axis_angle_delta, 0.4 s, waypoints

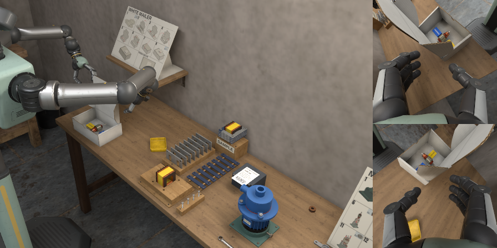R 576 -162 1020, -14 67 -73, 70 59 40, 59, tips 0 -39 145, 23 38 146, 0 38 147, -23 38 147. L 572 183 1021, -13 -67 -73, -72 57 -40, 59, tips 0 39 145, 23 -38 146, 0 -38 147, -23 -38 146. Base. Camera -506 -1590 2160, 60 55 -58, 69 -73 2

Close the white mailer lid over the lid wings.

right position: 0.1 0.6 -0.8; rotation: 0.22 0.64 -0.74 3.4; gripper: 6.0; thumb: 0.0 0.0 0.0; index: 0.0 0.0 0.0; middle: 0.0 0.0 0.0; ring: 0.0 0.0 0.0
left position: 0.1 -0.6 -0.8; rotation: -0.19 0.65 0.74 3.4; gripper: 6.0; thumb: 0.0 0.0 0.0; index: 0.0 0.0 0.0; middle: 0.0 0.0 0.0; ring: 0.0 -0.1 0.0
base: 0.0 0.0 0.0
